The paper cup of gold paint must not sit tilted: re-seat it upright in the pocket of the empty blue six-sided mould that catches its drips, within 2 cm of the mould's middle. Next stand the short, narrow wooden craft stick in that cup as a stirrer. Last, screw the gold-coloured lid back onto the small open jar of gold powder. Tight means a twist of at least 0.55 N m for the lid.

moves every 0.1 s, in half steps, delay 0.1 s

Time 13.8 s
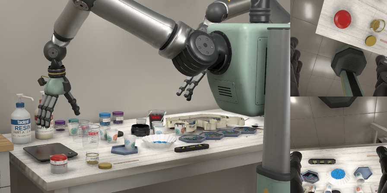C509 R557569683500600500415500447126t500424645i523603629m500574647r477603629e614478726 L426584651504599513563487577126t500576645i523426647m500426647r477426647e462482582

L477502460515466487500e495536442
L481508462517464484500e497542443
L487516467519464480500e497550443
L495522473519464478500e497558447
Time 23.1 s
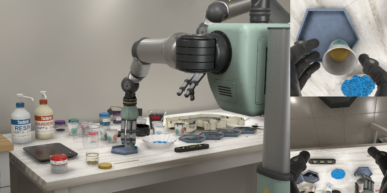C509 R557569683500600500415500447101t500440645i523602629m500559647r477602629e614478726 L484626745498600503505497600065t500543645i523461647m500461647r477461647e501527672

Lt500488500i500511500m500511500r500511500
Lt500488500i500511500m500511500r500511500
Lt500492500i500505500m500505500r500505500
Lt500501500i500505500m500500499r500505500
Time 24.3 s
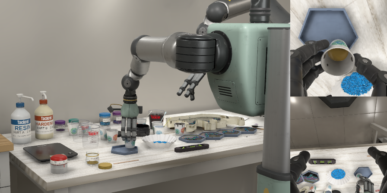C509 R557569683500600500415500447101t500440645i523602629m500559647r477602629e614478726 L484623744498600503505497600044t500531644i523476646m500469647r477475646e500525672

Rt500503500m500498500 L498496495
Rt500506500m500495500 L490498488
L482498482
Rm500495500 L477500480
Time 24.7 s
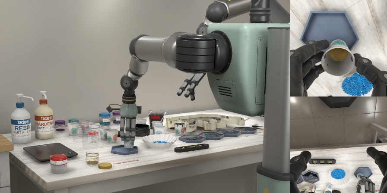C509 R557569683500600500415500447095t500443645i523602629m500556647r477602629e614478726 L482623743498600503505497600044t500531644i523476646m500470647r477476646e499524671

Rm500495500 L478502481
Rt500502500 L487510485
Rt500503500 L497512492
Rt500499500m500498500 L502508496
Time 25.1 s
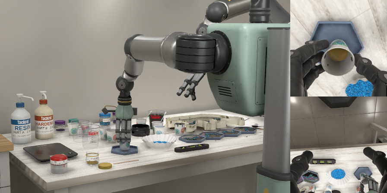C509 R557569683500600500415500447087t500445645i523602629m500551647r477602629e614478726 L478625741499600503505497600043t500531644i523476646m500470647r477476646e495524669

Rt500503500i500497502m500492500r500497502
Rt500501500i500501500m500499500r500501500 L502498496
Rt500502500i500501499m500502500r500501499
Lt500496500i500500501
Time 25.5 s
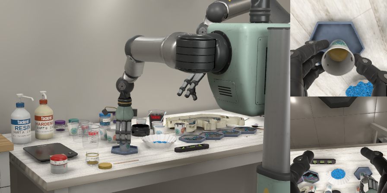C509 R557569683500600500415500447082t500447645i523601630m500547647r477601630e614478726 L478626741498600503505497600043t500531644i523476646m500470647r477476646e495525669

Lt500502502i500489503m500499502r500492502
Rt500501500 Lt500518505i500464503m500483504r500464503
Lt500535503i500444496m500471502r500444497
Lt500537500i500443486m500461498r500441486
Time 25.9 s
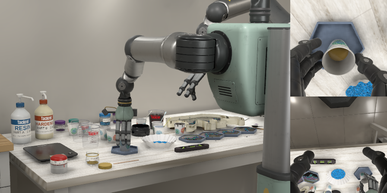C509 R557569683500600500415500447084t500448645i523602629m500550647r477602629e614477726 L478626741498600503505497600062t500540648i523453650m500461650r477455650e495525669

Lt500528496i500462484r500461484
Lt500515496i500482490r500481489
Lt500509497i500489492m500494498r500489492
Lt500506498i500492494r500493495
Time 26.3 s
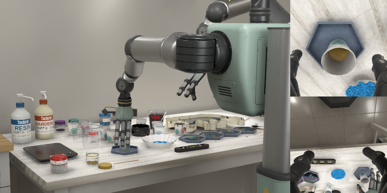C509 R557569683500600500415500447084t500448645i523602629m500550647r477602629e614478726 L478626741498600503505497600126t500572646i523404635m500427647r477405635e495525669

L502496496i500493494r500494496
L502480496r500496497
L501460494t500499500m500502500r500498498
L500438487500496500500t500494500m500505500r500499499e483468489
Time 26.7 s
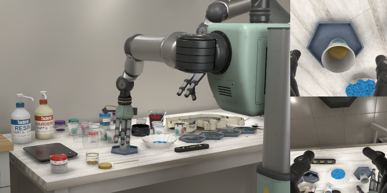C509 R557569683500600500415500447084t500448645i523602629m500550647r477602629e614478726 L478622741498600503505497600126t500576645i523398629m500427647r477399631e494522668

L499430470498492499500t500491500m500508500
L493448441498482499500t500490500m500510500
L489474412498472499500t500490500m500510500
L487488400499466497500t500492500m500510500
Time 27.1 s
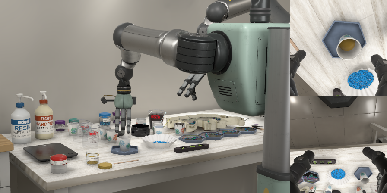C509 R557569683500600500415500447084t500448645i523602629m500550647r477602629e614477726 L477611732498600502495498600111t500566646i523397629m500437647r477399631e485514662

L487494398499464497500t500493499m500510499
L488498401497466496500t500494499m500511499
L489500399496466498500t500494499m500511500
L490508402498466499500t500493500m500511496
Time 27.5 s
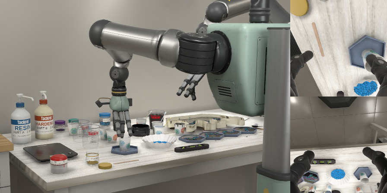C509 R557569683500600500415500447084t500448645i523602629m500550647r477602629e614478726 L474611707499600501466499594088t500557645i523397629m500451646r477399631e464512638

L490520406498468499500t500492500m500511492e461510430
L493544437497480496500t500491500m500511488
L496564467499490497500t500491497m500510488
L500560487498496499500t500491494m500510492
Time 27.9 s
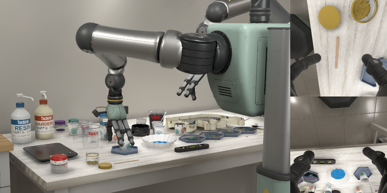C509 R557569683500600500415500447084t500448645i523602629m500550647r477602629e614478726 L472618693500600500451500587067t500549645i523397629m500465636r477399630e458514628

L502542496t500491491m500510496
L503518499t500491489m500510499
L503502499t500491489m500505500
Lt500490492m500505500
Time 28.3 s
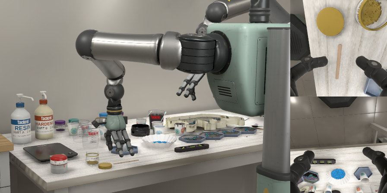C509 R557569683500600500415500447084t500448645i523602629m500550647r477602629e614478726 L472626692501600499450501587040t500535633i523397629m500477631r477399630e458520628

L503498499t500492496m500504500
Lt500493499m500503500
Lt500494501
L502498501t500494501
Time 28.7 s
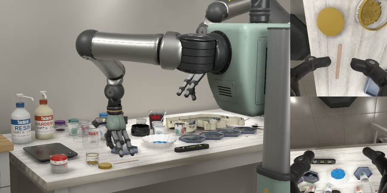C509 R557569683500600500415500447084t500448645i523602629m500550647r477602629e614478726 L472626692501600500450501587029t500527628i523397629m500481631r477399630e458520628

L504498502
Lt500501500m500501500
Lt500499499i500501501m500504499r500500499
Lt500499500i500500501m500499500r500499499
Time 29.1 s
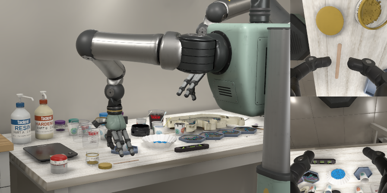C509 R557569683500600500415500447084t500448645i523602629m500550647r477602629e614478726 L472626693501600500450501587024t500524629i523398629m500482630r477399631e458520628

Lt500499500m500500499
L503506499t500497500m500498500
L503520499498500499500t500498500r500496496
L504532500495500497500
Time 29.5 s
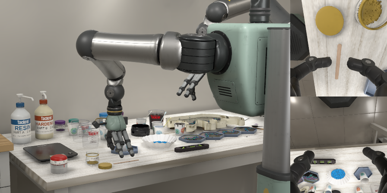C509 R557569683500600500415500447084t500448645i523602629m500550647r477602629e614478726 L472628693501600499450501587023t500522629i523397629m500481630r477400631e459521629

L504536500495500497500
L504536500496500498500r500498498
L503532499
R504498497 L503526499
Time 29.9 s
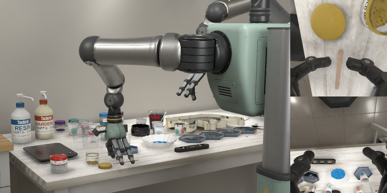C509 R557569683500600500415500447084t500448645i523602629m500550647r477602629e614478726 L472635693503600496450505587023t500521629i523398629m500481630r477400632e460525632

L503522499
L501516498
hold
hold
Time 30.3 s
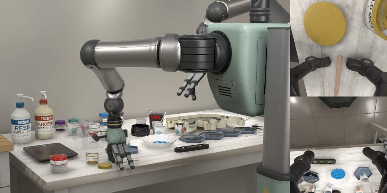C509 R557569683500600500415500447084t500448645i523602629m500550647r477602629e614477726 L472639693502600496450504587022t500520628i523398629m500481630r477401632e461528633

hold
Lt500499501m500501501
Lt500496501m500504501
Lm500505500
L504502497t500496501m500505500
Lm500505500
Lt500497501m500505500
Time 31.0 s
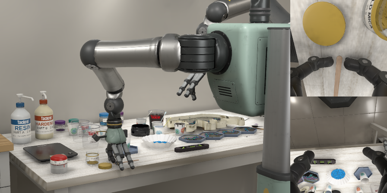C509 R557569683500600500415500447084t500448645i523602629m500550647r477602629e614478726 L472639693502600496450504586013t500517629i523398629m500486631r477401632e461528633

Lm500505500
Lt500497500m500505500
Lt500496500m500505500
Lt500496500m500505499
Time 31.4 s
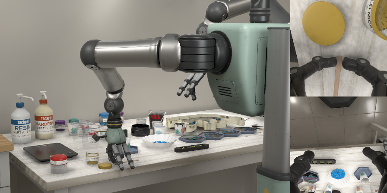C509 R557569683500600500415500447084t500448645i523602629m500550647r477602629e614478726 L472639693502600496450504586005t500514628i523398629m500492631r477401632e461528633

Lt500499501m500501500
Lt500500499i500501501m500504498
Lt500498498i500504503m500507496r500500499
Lt500496497i500506505m500509494r500503503
L504500497i500506505m500508495r500506504
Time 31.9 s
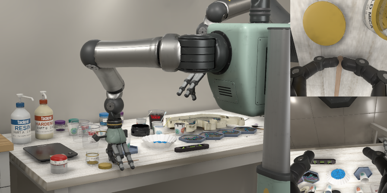C509 R557569683500600500415500447084t500448645i523602629m500550647r477602629e614478726 L472640693502600496450504586003t500514628i523399631m500493631r477402633e461528633

L504494497t500495498i500506505m500509495r500505504
L503484499i500506505r500506504
L501476498i500507505r500507504
L501472498m500508495r500505503
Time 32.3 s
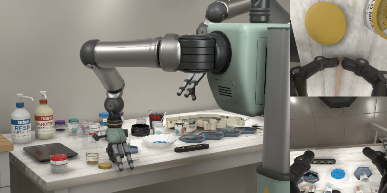C509 R557569683500600500415500447084t500448645i523602629m500550647r477602629e614478726 L472638693503600496450505587003t500514629i523406636m500493631r477408638e461527633

Re500502500 L503468499r500505503e501478503
L503466499i500503502r500506503
L503476499
hold
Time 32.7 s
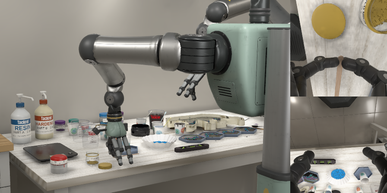C509 R557569683500600500415500447084t500448645i523602629m500550647r477602629e614478725 L472632693502600496450504587003t500514629i523411640m500493631r477416642e460523632

Lt500494497r500504502
hold
L503496499
L502480505500502504500
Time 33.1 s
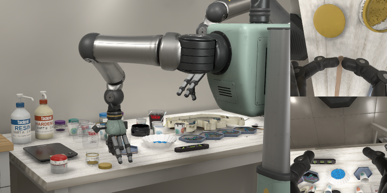C509 R557569683500600500415500447084t500448645i523602629m500550647r477602629e614478725 L472631693503600496450505586003t500514629i523413641m500493631r477421645e460522632

L501462512502504510500
L500442522504508515500
L499432533506512521500
L498436541509516527500
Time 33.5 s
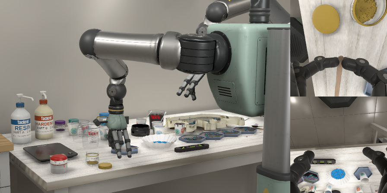C509 R557569683500600500415500447084t500448645i523602629m500550647r477602629e614478725 L472624696496600497453500588003t500514629i523413641m500493631r477422645e461518633

L496448545509518531500
L496460545507518530500
L496466545507518530500
L496470545510518529500
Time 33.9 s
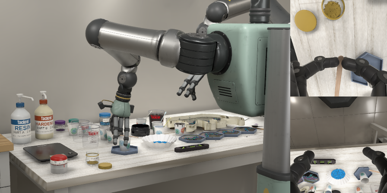C509 R557569683500600500415500447084t500448645i523602629m500550647r477602629e614478725 L470611707473596507468484594003t500514629i523413641m500493631r477422645e467509641

L496470545510518529500
L497470543509518531500
L497472543509518531500
L496476540509518531500t500494496m500507496r500501500e533488534
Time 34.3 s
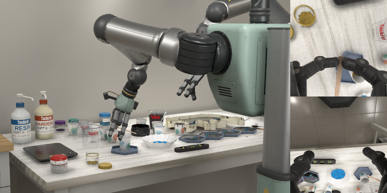C509 R557569683500600500415500447084t500448645i523602629m500550647r477602629e614478725 L468606716456588517484474595003t500514629i523413641m500493631r477422645e471507647

L497476538509520531500e532488531
L498476537509520531500
L499480535510518529500
L500482531510518529500
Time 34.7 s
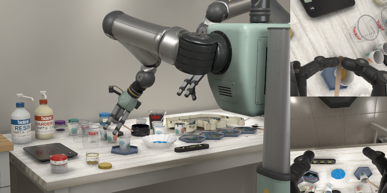C509 R557569683500600500415500447084t500448645i523602629m500550647r477602629e614477725 L467600725440574530505466594003t500514629i523413641m500493631r477423645e478504653

L500484527510518529500
L504488524511518532500
L505492518509518531500
L506494514510518529500
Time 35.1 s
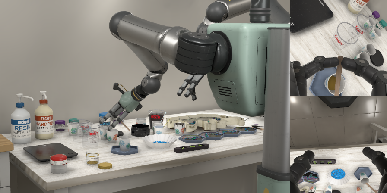C509 R557569683500600500415500447084t500448645i523602629m500550647r477602629e614477725 L466597732430557544526463589003t500513629i523413641m500493631r477423645e483505658

L507496512510518529500
L509498509510518529500e517530520
L507498508509516527500e505538512
L505498504506512521500e497536505
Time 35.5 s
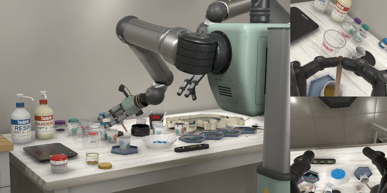C509 R557569683500600500415500447084t500448645i523602629m500550647r477602629e614477725 L468596736427537557546465582003t500513629i523413641m500493631r477423645e488509663

L504498502505508513500
Le496514500
L503498499501502503500
hold
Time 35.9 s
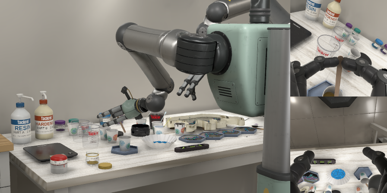C509 R557569683500600500415500447084t500448645i523602629m500550647r477602629e614478725 L468596737427527563555468577003t500513629i523413641m500493631r477423645e487514663

hold
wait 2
L502498496
L501498494
hold
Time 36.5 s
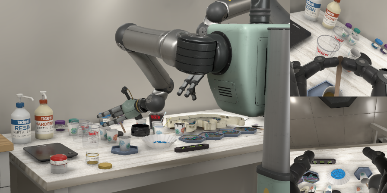C509 R557569683500600500415500447084t500448645i523602629m500550647r477602629e614478725 L468596737428527563555468577003t500513629i523413641m500493631r477423645e487514663

hold
hold
L501514498502500501500e494522499
L501532498e486542497
L502542496503498499500e486552493
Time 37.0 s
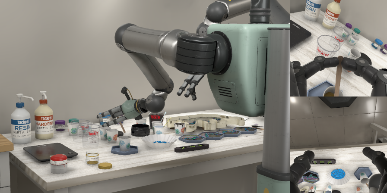C509 R557569683500600500415500447084t500448645i523602629m500550647r477602629e614478725 L468598737428527564555468577003t500513629i523413641m500493631r477423645e485519662

L504540497e491548491
L508540497e493542496
L510536498e498534499
L512534499e505528503
